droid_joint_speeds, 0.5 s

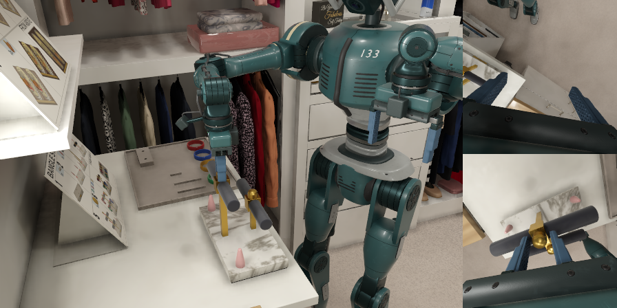R joints 85 20 -80 80 84 -98 -88, 516 -68 222, 0 0 -100, -53 -85 0, 36. L joints 117 71 -90 130 -66 103 -117, 308 267 338, 0 0 -100, 0 100 0, 110. Torso joints 510. Base. Camera 1034 617 710, -56 -69 -46, -77 64 -4

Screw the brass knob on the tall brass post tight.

[0.03, 0.00, -0.05, 0.00, 0.03, 0.03, -2.03, 0.67, 0.00, 0.00, 0.00, 0.00, 0.00, 0.00, 0.00, 0.00, 0.001, 0.000, 0.000, 0.000]
